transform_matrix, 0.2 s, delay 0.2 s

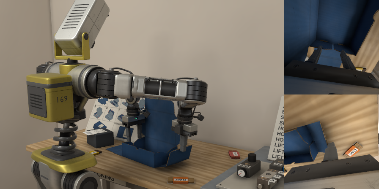R 439 -224 100, 0 8 -100, -4 -100 -8, 0. L 454 114 79, 1 0 -100, -100 4 -1, 60. Base. Camera -778 -1269 617, 67 72 -17, 73 -69 -2
right matrix: 0.999 -0.039 0.003 0.439 -0.039 -0.996 0.077 -0.224 0.000 -0.077 -0.997 0.100; gripper: 0.000
left matrix: -0.036 -0.999 0.006 0.454 -0.999 0.036 -0.002 0.114 0.002 -0.006 -1.000 0.079; gripper: 0.060
base: 0.000 0.000 0.000

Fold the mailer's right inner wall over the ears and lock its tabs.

right matrix: 0.999 -0.038 0.001 0.442 -0.038 -0.998 0.058 -0.175 -0.001 -0.058 -0.998 0.116
left matrix: -0.038 -0.999 -0.001 0.452 -0.999 0.038 0.000 0.115 0.000 0.001 -1.000 0.070
